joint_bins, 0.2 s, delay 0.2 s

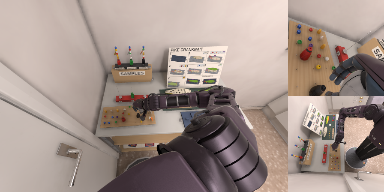R joints 20 63 -55 126 21 -56 52, 387 -188 85, 0 0 -100, 96 27 0, 20, tips 13 23 104, 20 55 105, 5 55 106, -8 34 56, -18 33 50. Torso joints 807. Base. Head -34 54. Camera 111 -44 669, 49 -33 -81, -56 -83 0

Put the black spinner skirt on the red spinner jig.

129 128 128 127 129 128 127 63 128 128 128 128 128 128 128 128 128 128 128 128 128 128 128 128 128 128 128 128 128
